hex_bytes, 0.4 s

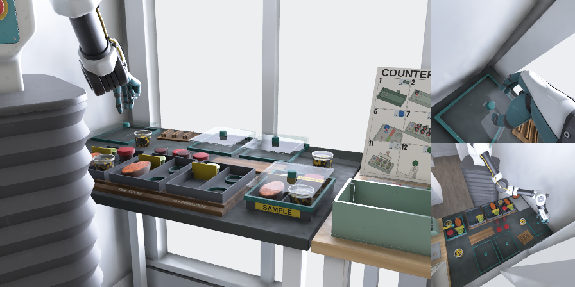R -319 338 1589, 0 100 0, 21 0 98, 52, tips 15 13 124, 24 80 125, 7 80 126, -10 40 66, -21 39 60. Base. Camera 439, -1 28 96, 100 2 0

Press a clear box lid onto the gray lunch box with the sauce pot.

7F080488A8008008008DA80083F8008007BF8008007BE7FF800800800800800800800800800
